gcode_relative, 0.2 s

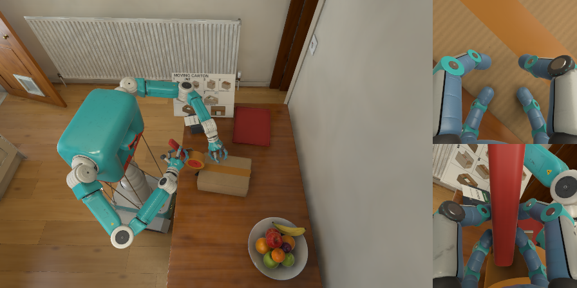R 398 10 1008, 3 100 -5, 98 -4 -19, 27, tips 0 -21 120, 20 0 121, 0 19 121, -23 0 121. L 600 66 886, 35 -37 -86, -7 -93 37, 43, tips 0 28 123, 28 0 123, 0 -28 123, -29 0 123. Base. Camera 700 -659 2129, -9 55 -83, 98 18 1

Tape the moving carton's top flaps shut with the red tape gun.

T1 G91 G1 X-23.7 Y-18.5 Z6.1 A0.0 B0.0 C0.0 S12.2
T2 G91 G1 X0.4 Y0.1 Z11.7 A0.0 B0.0 C0.0 S6.8
T2 M100 (thumb) 0.0 -18.1 -8.0
T2 M100 (index) -25.1 0.0 -12.0
T2 M100 (middle) 0.0 31.1 -13.0
T2 M100 (ring) 30.0 0.0 -12.0
